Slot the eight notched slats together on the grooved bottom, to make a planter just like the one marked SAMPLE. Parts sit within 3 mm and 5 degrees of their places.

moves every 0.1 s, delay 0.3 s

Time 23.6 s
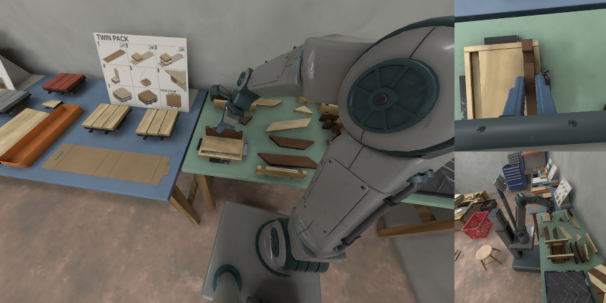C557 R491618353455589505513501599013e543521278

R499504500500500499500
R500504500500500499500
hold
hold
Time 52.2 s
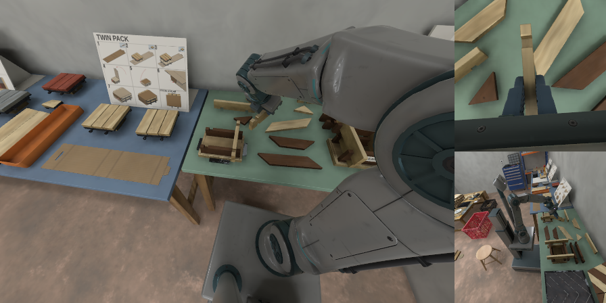C557 R529601360533584543579500438014e542518260

R445500484500483501500
R446500484500483501500
R449501485500483500500
R455505486500485500500
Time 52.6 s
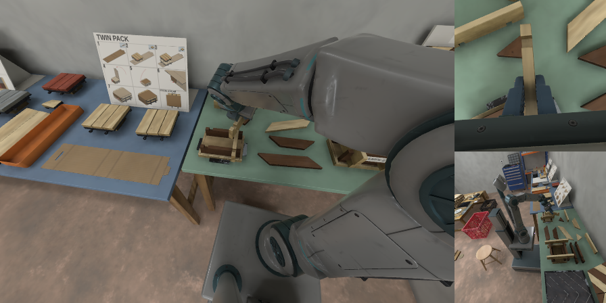C557 R506601353521584550592500461014e541518257

R463509488500488500500
R473514492499492501500
R482517495499494501500
R491516497
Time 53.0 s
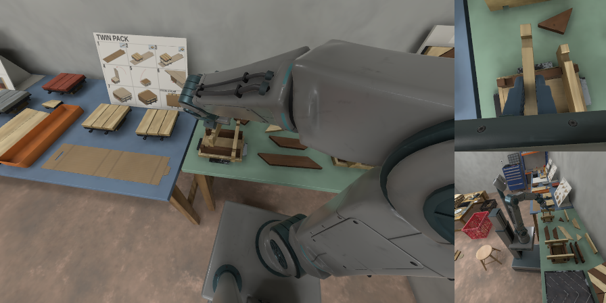C557 R488602347511584554598500480014e539519259

R497511498
R500506500
hold
hold
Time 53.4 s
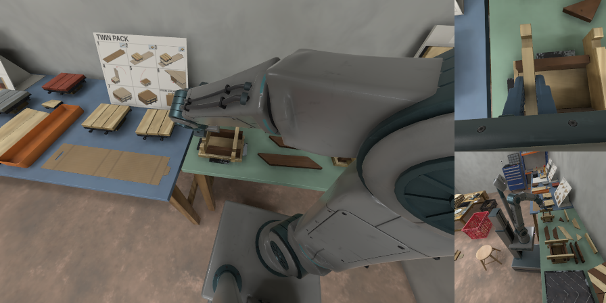C556 R482609345507584554599500487014e537519263

hold
R500500501
R500500503
R500502504
R500503502
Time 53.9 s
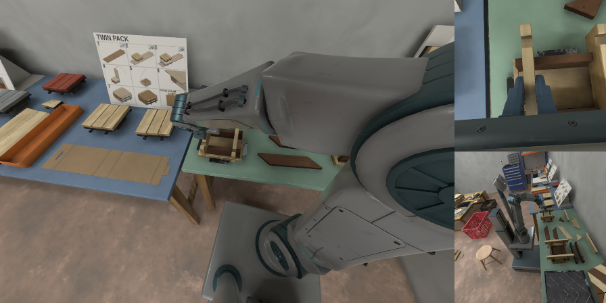C557 R482610345507584554599500487014e537519263

R500504500
R500505500
R500506500
R500505500
